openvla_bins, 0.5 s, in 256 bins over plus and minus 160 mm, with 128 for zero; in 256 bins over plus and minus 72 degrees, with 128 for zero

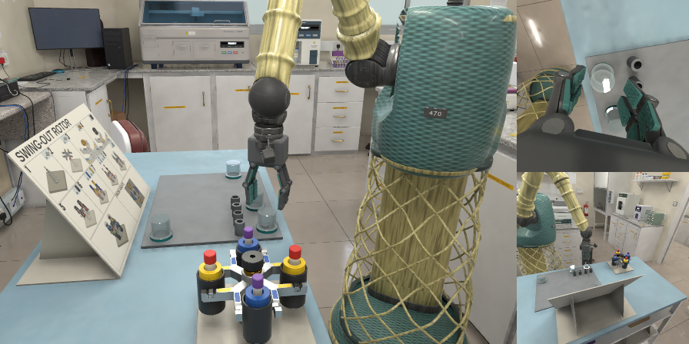R 21 58 894, -1 93 36, -95 -12 29, 63. Camera 475, 1 -93 -37

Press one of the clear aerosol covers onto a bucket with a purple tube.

128 146 135 128 128 128 144
